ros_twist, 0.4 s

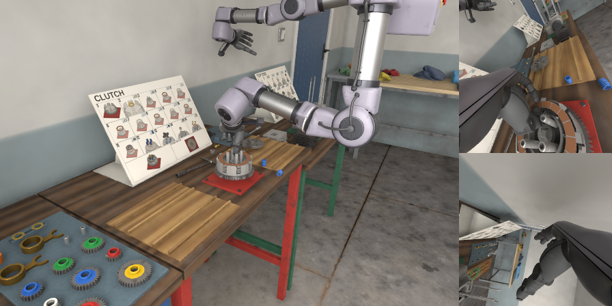R 642 -365 338, -59 -67 -45, 68 -71 16, 96, tips 15 -12 123, 26 105 124, 5 106 125, -16 106 122, -40 102 103. L 375 193 76, 3 -6 -100, -48 88 -7, 1, tips 15 -33 109, 21 -54 110, 5 -44 63, -12 -43 56, -28 -41 51. Base. Camera -110 1017 492, 48 -78 -40, -84 -54 2

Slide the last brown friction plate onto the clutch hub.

right_twist: {linear: {x: 0.000, y: 0.000, z: 0.000}, angular: {x: 0.00, y: 0.00, z: 0.00}}
right_gripper: {position: 0.096}
right_thumb: {thumb_x: 0.000, thumb_y: 0.000, thumb_z: 0.000}
right_index: {index_x: 0.000, index_y: 0.000, index_z: 0.000}
right_middle: {middle_x: 0.000, middle_y: 0.000, middle_z: 0.000}
right_ring: {ring_x: 0.000, ring_y: 0.000, ring_z: 0.000}
right_little: {little_x: 0.000, little_y: 0.000, little_z: 0.000}
left_twist: {linear: {x: 0.000, y: 0.000, z: -0.009}, angular: {x: 0.00, y: 0.00, z: 0.00}}
left_gripper: {position: 0.000}
left_thumb: {thumb_x: 0.000, thumb_y: 0.005, thumb_z: 0.006}
left_index: {index_x: 0.000, index_y: -0.005, index_z: 0.005}
left_middle: {middle_x: 0.000, middle_y: 0.000, middle_z: 0.000}
left_ring: {ring_x: 0.000, ring_y: 0.000, ring_z: 0.000}
left_little: {little_x: 0.000, little_y: 0.000, little_z: 0.000}
cmd_vel: {linear: {x: 0.000, y: 0.000}, angular: {z: 0.000}}
